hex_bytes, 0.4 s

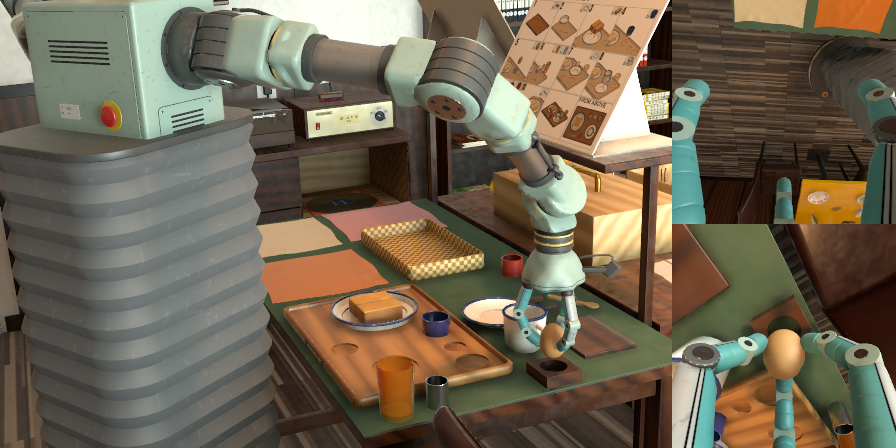R 307 630 1345, 0 100 0, -65 0 -76, 35, tips 0 -26 146, 23 13 146, -22 13 146. L -403 218 2016, 0 100 0, 79 0 -61, 142, tips 0 82 147, 71 -41 147, -71 -41 147. Base. Camera 702, -2 30 95, 100 6 0

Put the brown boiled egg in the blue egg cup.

6B286E701800800800DAF8008008008008008007FA7EF7F9800800800800800800000800800800800800800800800800800800800
